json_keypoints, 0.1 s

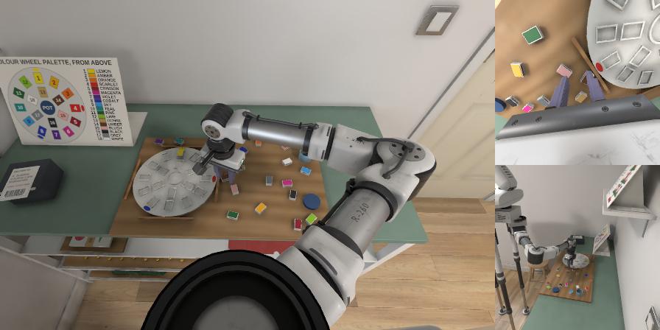R 651 9 75, 1 1 -100, 51 86 1, 33. Base. Head -7 53. Camera 244 -9 669, 60 -7 -80, -12 -99 0
{"arm": {"points": [650.4, 7.6, 195.2, 637.9, -14.1, 74.9, 665.0, 31.1, 75.4]}, "base": [0.0, 0.0, 0.000], "head": [-0.121, 0.926]}

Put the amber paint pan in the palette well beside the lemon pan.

{"arm": {"points": [612.3, -32.7, 194.8, 596.4, -52.6, 74.7, 628.5, -10.8, 75.0]}}
